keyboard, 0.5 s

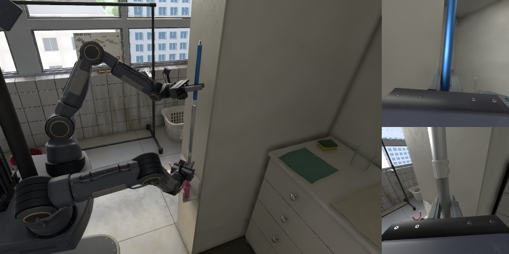R 61 876 998, 39 14 91, 92 0 -40, 19. L 72 431 974, 86 -35 -37, -40 0 -92, 17. Base. Camera 1715, 4 55 84, 100 -7 0

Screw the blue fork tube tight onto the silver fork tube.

R> a7 f2 w1 q23 x8 L> a4 f2 s5 e26 x7
